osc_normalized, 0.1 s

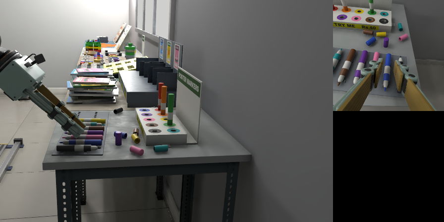R 742 -409 64, 71 -5 -71, -7 -100 0, 32. Base. Camera 823 -1379 388, 18 94 -27, 98 -18 4

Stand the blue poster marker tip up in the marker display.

[0.001, 0.001, -0.044, 0.000, -0.001, 0.015, 0.64, 0.000, 0.000, 0.000]
